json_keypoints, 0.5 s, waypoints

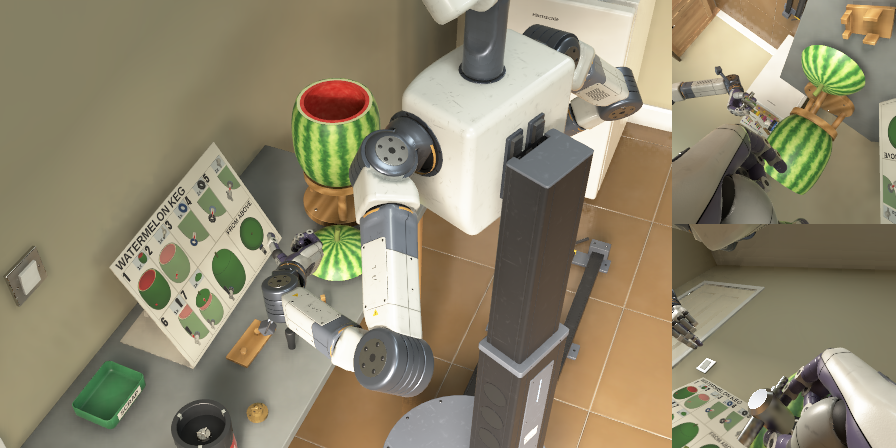R 314 -156 177, 40 88 -26, 0 28 96, 13, tips 14 27 124, 16 65 125, 7 45 63, -10 43 56, -22 42 51. L 296 278 273, 95 -30 -1, 27 84 47, 32, tips 15 -14 124, 15 -79 125, 6 -44 74, -10 -41 65, -22 -39 60. Base. Camera -754 1046 1593, 54 -46 -70, -69 -73 -5
{"right": {"points": [265.8, -261.6, 208.3, 314.2, -160.8, 161.6, 314.4, -151.6, 193.4], "thumb": [14.5, 26.7, 124.1], "index": [15.6, 64.6, 125.1], "middle": [6.8, 44.9, 62.8], "ring": [-9.7, 43.0, 56.1], "little": [-21.7, 41.6, 50.6]}, "left": {"points": [181.9, 314.8, 274.2, 303.3, 300.1, 285.6, 289.1, 256.3, 261.3], "thumb": [15.2, -14.5, 124.3], "index": [15.3, -79.4, 125.5], "middle": [6.4, -43.8, 74.0], "ring": [-9.7, -40.6, 65.5], "little": [-21.6, -38.9, 59.8]}, "base": [0.0, 0.0, 0.000]}

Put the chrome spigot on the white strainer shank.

{"right": {"points": [359.0, -261.2, 220.7, 354.0, -145.1, 189.1, 352.1, -141.6, 208.7], "thumb": [17.4, 43.7, 119.1], "index": [17.5, 48.9, 120.1], "middle": [6.8, 44.4, 63.5], "ring": [-9.8, 43.2, 56.0], "little": [-21.4, 41.6, 50.5]}, "left": {"points": [181.8, 315.2, 274.2, 303.2, 300.6, 285.7, 289.0, 256.6, 261.4], "thumb": [15.3, -14.3, 124.3], "index": [15.3, -79.5, 125.5], "middle": [6.4, -43.7, 73.7], "ring": [-9.8, -40.8, 64.7], "little": [-21.4, -38.9, 59.8]}, "base": [-0.1, 0.2, 0.000]}
